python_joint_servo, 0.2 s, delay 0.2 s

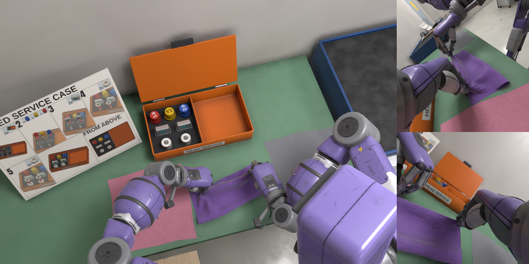R joints 95 19 -128 128 -2 -109 126, 408 -35 58, 51 -3 -86, 86 -4 51, 0, tips 14 39 125, 24 47 125, 6 48 126, -10 43 56. L joints 98 51 -106 96 121 -48 -72, 424 136 34, 0 -2 -100, 13 99 -2, 0, tips 15 -40 126, 21 -52 126, 3 -49 127, -13 -47 122. Torso joints 494. Base. Camera 69 255 1300, 39 -13 -91, -38 -93 -3
right.servo_j([1.661, 0.329, -2.241, 2.232, -0.038, -1.904, 2.205])
right.gripper.move(0.000)
right.move_thumb(0.014, 0.039, 0.125)
right.move_index(0.024, 0.047, 0.125)
right.move_middle(0.006, 0.048, 0.126)
right.move_ring(-0.010, 0.043, 0.056)
left.servo_j([1.712, 0.889, -1.854, 1.674, 2.109, -0.839, -1.261])
left.gripper.move(0.000)
left.move_thumb(0.015, -0.040, 0.126)
left.move_index(0.021, -0.052, 0.126)
left.move_middle(0.003, -0.049, 0.127)
left.move_ring(-0.013, -0.047, 0.122)
torso.move(0.494)
base.move(0.000, 0.000, 0.000)

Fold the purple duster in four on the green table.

right.servo_j([1.708, 0.379, -2.187, 2.320, 0.052, -1.829, 2.147])
right.move_thumb(0.017, 0.055, 0.119)
right.move_index(0.021, 0.040, 0.122)
right.move_middle(0.005, 0.040, 0.122)
right.move_ring(-0.010, 0.042, 0.056)
left.move_thumb(0.017, -0.061, 0.119)
left.move_index(0.020, -0.040, 0.122)
left.move_middle(0.004, -0.042, 0.123)
